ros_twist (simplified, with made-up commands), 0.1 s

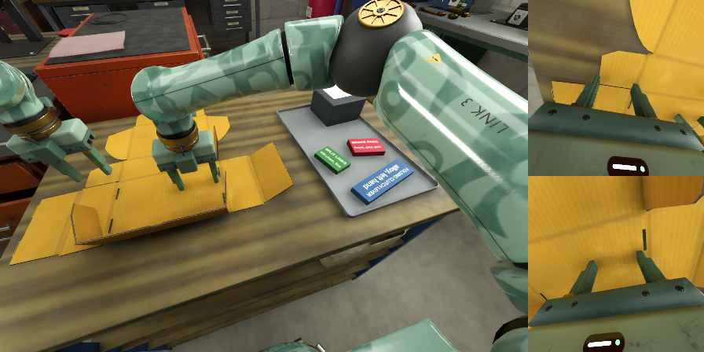R 541 48 15, 0 0 -100, 1 -100 0, 70. L 619 280 33, -1 -8 -100, 0 -100 8, 55. Base. Head -16 50. Camera 217 -21 380, 62 -18 -76, -27 -96 0

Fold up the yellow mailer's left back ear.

right_twist: {linear: {x: 0.000, y: 0.000, z: 0.000}, angular: {x: 0.00, y: 0.00, z: 0.00}}
right_gripper: {position: 0.070}
left_twist: {linear: {x: 0.033, y: 0.022, z: -0.057}, angular: {x: -0.03, y: 0.01, z: 0.01}}
left_gripper: {position: 0.055}
cmd_vel: {linear: {x: 0.000, y: 0.000}, angular: {z: 0.00}}
head: {pan: 0.00, tilt: 0.00}
